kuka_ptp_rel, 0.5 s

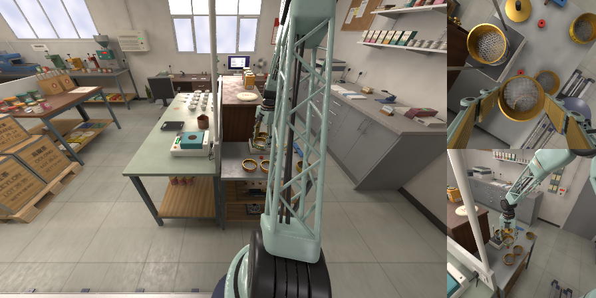R joints 51 39 102 1 40 -127, 520 -590 193, 0 2 -100, -97 26 0, 104. Torso joints 224. Base. Camera 45 154 805, 59 -50 -63, -65 -76 0

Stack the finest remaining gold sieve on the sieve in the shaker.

PTP_REL {A1 2.10, A2 7.27, A3 -17.71, A4 0.02, A5 10.46, A6 -2.11}
GRIP(94.1)
